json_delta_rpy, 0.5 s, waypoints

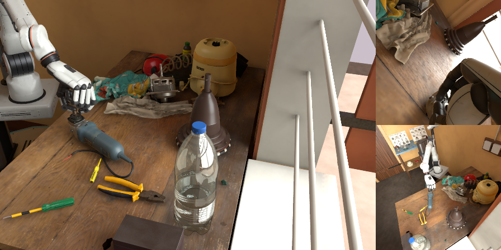R 374 -487 827, -9 -28 -96, 97 -25 -1, 0, tips 24 55 155, 26 80 157, 9 62 96, -14 58 85, -31 57 77. Base. Camera 589 -1586 1511, 14 81 -56, 99 -15 3

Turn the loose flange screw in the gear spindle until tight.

{"arm": {"position": {"x": 0.7, "y": -0.3, "z": -2.2}, "rotation": {"roll": 0.7, "pitch": -0.7, "yaw": 29.9}, "thumb": {"thumb_x": 0.0, "thumb_y": -0.6, "thumb_z": 0.0}, "index": {"index_x": -1.0, "index_y": 0.6, "index_z": 0.1}, "middle": {"middle_x": 0.0, "middle_y": -0.8, "middle_z": 7.3}, "ring": {"ring_x": 0.1, "ring_y": -0.3, "ring_z": 5.3}, "little": {"little_x": 0.2, "little_y": -0.6, "little_z": 3.1}}, "base": {"forward": 0.1, "left": -0.1, "turn_left": 0.0}}
